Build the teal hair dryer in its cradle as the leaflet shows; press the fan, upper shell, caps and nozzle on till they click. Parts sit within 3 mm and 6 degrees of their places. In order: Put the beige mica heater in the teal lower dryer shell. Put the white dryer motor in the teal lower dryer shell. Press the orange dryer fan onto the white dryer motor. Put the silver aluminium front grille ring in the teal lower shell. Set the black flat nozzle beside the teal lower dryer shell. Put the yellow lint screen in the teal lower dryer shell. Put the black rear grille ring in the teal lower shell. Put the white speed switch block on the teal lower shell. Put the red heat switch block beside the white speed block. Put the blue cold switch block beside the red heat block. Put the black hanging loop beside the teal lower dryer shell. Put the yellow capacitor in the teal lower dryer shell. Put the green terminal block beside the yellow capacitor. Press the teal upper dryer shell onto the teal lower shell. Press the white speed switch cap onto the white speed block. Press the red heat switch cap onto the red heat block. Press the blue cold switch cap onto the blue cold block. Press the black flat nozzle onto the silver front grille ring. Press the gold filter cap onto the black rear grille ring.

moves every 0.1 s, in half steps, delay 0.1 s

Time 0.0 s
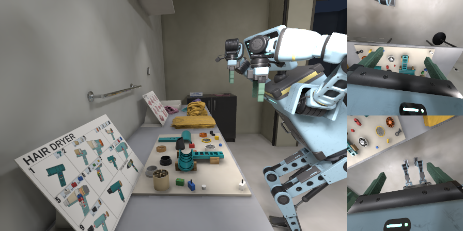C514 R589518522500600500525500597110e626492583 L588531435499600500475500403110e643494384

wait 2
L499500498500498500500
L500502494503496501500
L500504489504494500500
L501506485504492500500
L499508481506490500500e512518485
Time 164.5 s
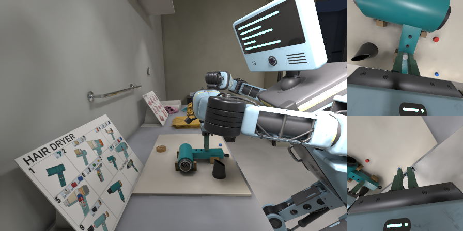C514 R556563497500600500558500582013e608527551 L533587437498600500508500600014e532528360

L500506500
L500504500
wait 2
L500510500
L500516500
L500522500
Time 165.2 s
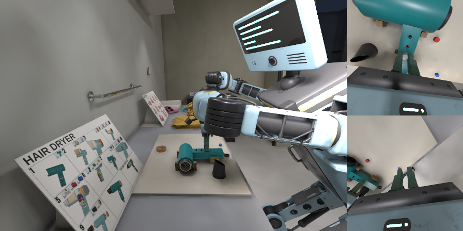C514 R556563497500600500558500582013e608527551 L533588437498600500508500600014e532529360

L500526500
L500526500
hold
L499520498
L499514498
L499508498
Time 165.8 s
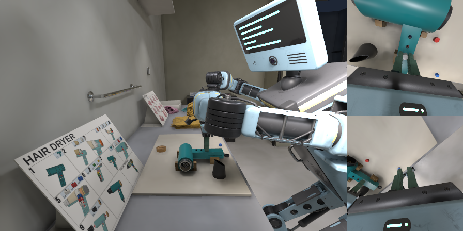C514 R556563497500600500558500582013e608527551 L533588437498600500508500600014e532529360

L500502500
hold
L500500500
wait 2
L499500498500500500512
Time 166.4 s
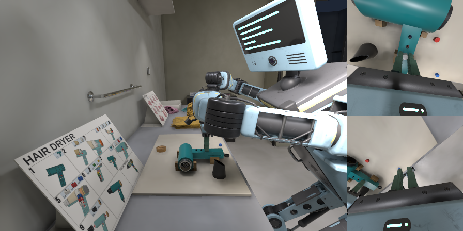C514 R556563497500600500558500582013e608527551 L533588437498600500508500600014e532529360

hold
L500500500
hold
hold
hold
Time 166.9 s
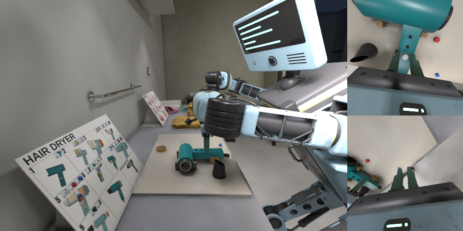C514 R556563497500600500558500582013e608527551 L533588437498600500508500600026e532529360

L500490500
L499480503
L493470515
L485468533500500500505
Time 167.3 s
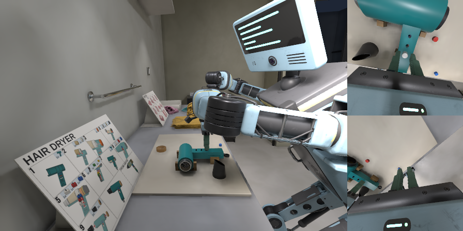C514 R556563497500600500558500582013e608527551 L533585438498600500508500600026e532528360

L474478557
L466494575
L463512580
L466522570
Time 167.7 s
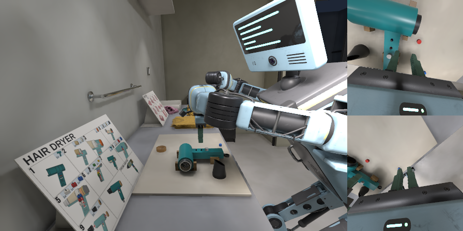C514 R556563497500600500558500582013e608527551 L527582451499600500508500600031e534527372

L476524550
L486520531
L492512514
hold
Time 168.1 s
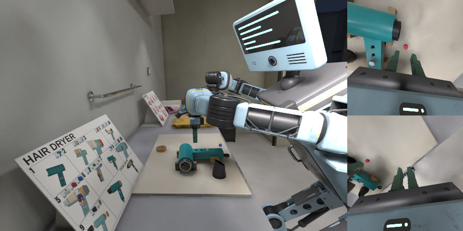C514 R556563497500600500558500582013e608527551 L523586460499600499508501600031e537531384

hold
hold
hold
L500510500
L500524500
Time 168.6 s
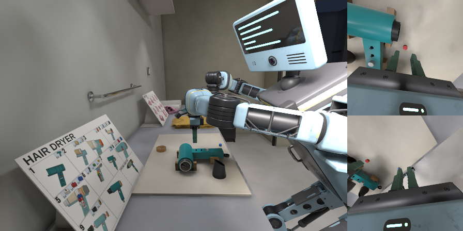C514 R556563497500600500558500582013e608527551 L522586461498600500508500600031e538531385

L500538500
L500548500501500502500
L500552500
L500546500
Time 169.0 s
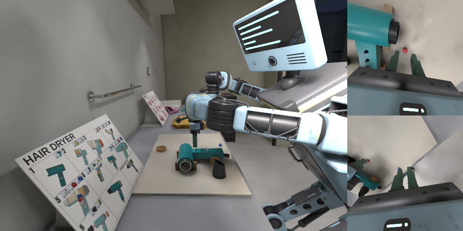C514 R556563497500600500558500582013e608527551 L522594461498600500508500600031e537535385

L503534501
L500522500
L500512500
hold
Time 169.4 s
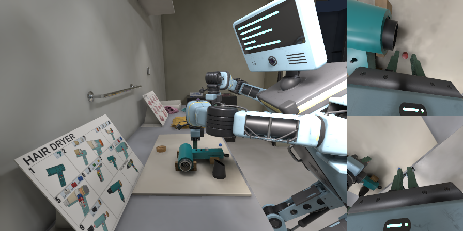C514 R556563497500600500558500582013e608527551 L522602461497600500508500600031e537539385

hold
L500498500500500500476
hold
hold
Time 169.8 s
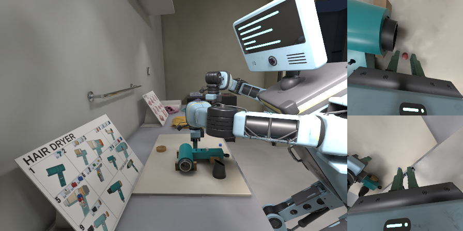C514 R556563497500600500558500582013e608527551 L522602461497600500508500600023e537539385

hold
hold
hold
L500490500
L500476500
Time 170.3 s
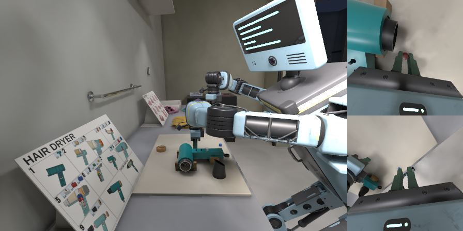C514 R556563497500600500558500582013e608527551 L522602461497600500508500600015e537539385

L500454500
L500438496e502458495
L504430482
L508432463
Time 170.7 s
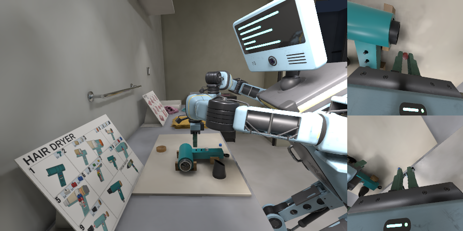C514 R556563497500600500558500582013e608527551 L523591460497600500508500600015e537534384

L513446438
L517464419
L517488419
L516506432
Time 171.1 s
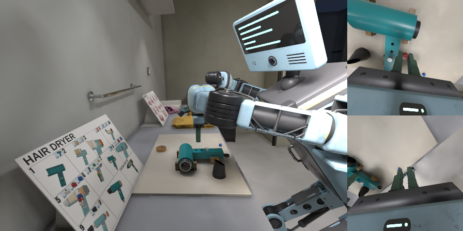C514 R556563497500600500558500582013e608527551 L525581446497600501508500600015e534526371

L510516458
L506518481
L502512493
hold
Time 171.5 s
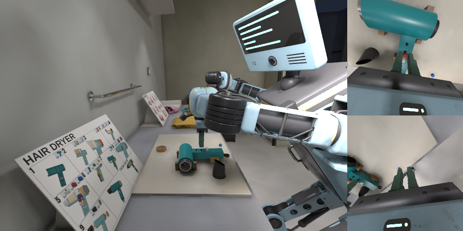C514 R556563497500600500558500582013e608527551 L527584438498600500508500600015e532526361

hold
hold
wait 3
L501506502
L499514503
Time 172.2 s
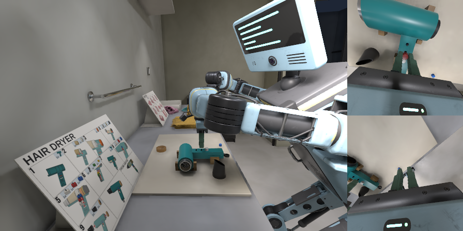C514 R556563497500600500558500582013e608527551 L527584438497600500508500600015e532527360

L498516501
L500512500
L500510500
L500510500
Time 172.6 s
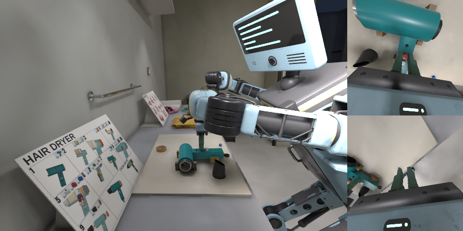C514 R556563497500600500558500582013e608527551 L527587438497600500508500600015e532528361

L500512500
L500512500
L500504500
hold
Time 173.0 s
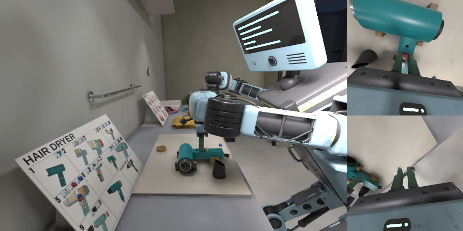C514 R556563497500600500558500582013e608527551 L527588438497600500508500600015e532529361

hold
L500510500
L500516500
L500522500500500500500
L500526500
L500528500
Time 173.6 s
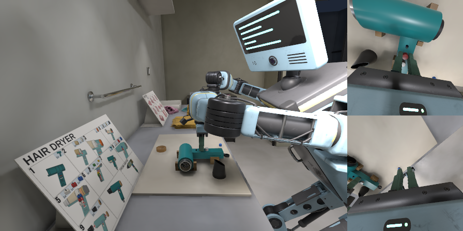C514 R556563497500600500558500582013e608527551 L527588438497600501508500600015e532529361

hold
L500520500
L500514500
L500508500
L500502500
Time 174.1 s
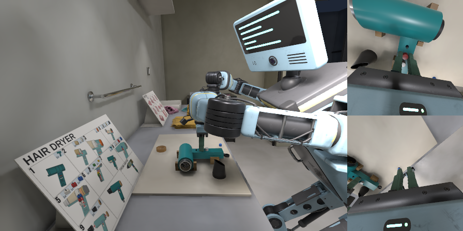C514 R556563497500600500558500582013e608527551 L527588438497600500508500600015e532529361

hold
hold
L500502500500500500512
hold
hold
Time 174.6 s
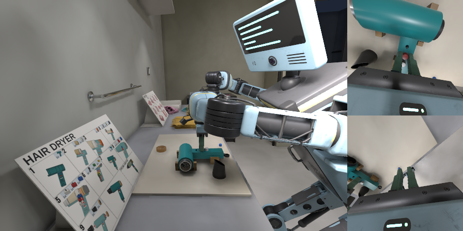C514 R556563497500600500558500582013e608527551 L527588438497600500508500600016e532529361

hold
hold
hold
R502512493500506500518 L500486500
R505526483500514500500 L500472496500498500500
